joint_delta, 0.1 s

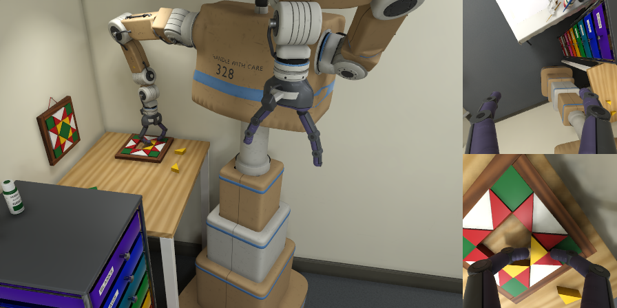R joints -46 84 -58 101 14 -15 -76, -50 -522 24, -1 1 -100, -93 36 1, 30, tips 0 -24 130, 0 23 131. L joints 137 22 -123 85 -84 44 -127, 409 257 480, 0 0 -100, 0 -100 0, 126, tips 0 75 146, 0 -74 147. Torso joints 655. Base. Camera 983 475 840, -74 -42 -53, -51 86 3

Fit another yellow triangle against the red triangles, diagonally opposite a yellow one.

R496508498508507498502501t500499500i500500500 B500500500
